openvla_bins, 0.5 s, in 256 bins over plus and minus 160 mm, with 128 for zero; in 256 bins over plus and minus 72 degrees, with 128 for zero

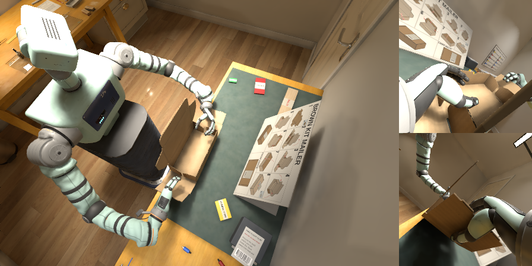R -100 214 776, 38 -27 88, 28 -87 -39, 52, tips 13 6 105, 18 70 106, 3 70 106. L 10 -13 901, -56 82 -16, -81 -49 33, 41, tips 12 -12 105, 18 -66 105, 3 -66 105. Base. Camera 1734, -7 -42 -91

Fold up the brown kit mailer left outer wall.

144 85 125 128 128 128 120 128 129 128 128 128 128 128 128 128 128 128 128 128 128 128 134 131 127 128 128 128 128 128 128 129 128 128 128
